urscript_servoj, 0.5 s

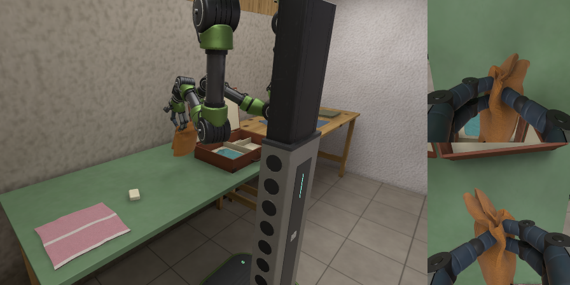R joints -29 -4 119 -15 -78 -152, 451 -39 278, 0 8 -100, -100 -1 0, 4, tips 0 -10 142, 12 11 145, -12 10 144. L joints -23 -6 122 -12 -77 -157, 452 78 278, 0 -8 -100, 100 1 0, 5, tips 0 10 143, 12 -12 145, -12 -12 145. Torso joints 820. Base. Camera -517 867 665, 64 -69 -35, -73 -68 2
servoj([-0.4992, -0.0612, 2.0832, -0.2586, -1.3620, -2.6535]) # right
rq_move(248) # right
set_thumb([0.000, -0.010, 0.142]) # right
set_index([0.012, 0.011, 0.145]) # right
set_middle([-0.012, 0.010, 0.144]) # right
servoj([-0.3988, -0.0979, 2.1210, -0.2022, -1.3474, -2.7326]) # left
rq_move(244) # left
set_thumb([0.000, 0.010, 0.143]) # left
set_index([0.012, -0.012, 0.145]) # left
set_middle([-0.012, -0.012, 0.145]) # left
set_torso([0.820])
set_base([0.000, 0.000, 0.0000])

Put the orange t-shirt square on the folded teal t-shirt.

servoj([-0.5013, -0.0608, 2.0834, -0.2603, -1.3625, -2.6518]) # right
rq_move(255) # right
set_thumb([0.000, 0.013, 0.129]) # right
set_index([0.012, -0.009, 0.135]) # right
set_middle([-0.012, -0.008, 0.135]) # right
servoj([-0.3979, -0.1005, 2.1239, -0.2021, -1.3466, -2.7329]) # left
rq_move(255) # left
set_thumb([0.000, -0.013, 0.129]) # left
set_index([0.012, 0.009, 0.135]) # left
set_middle([-0.012, 0.008, 0.136]) # left
set_base([0.000, -0.142, 0.0024])
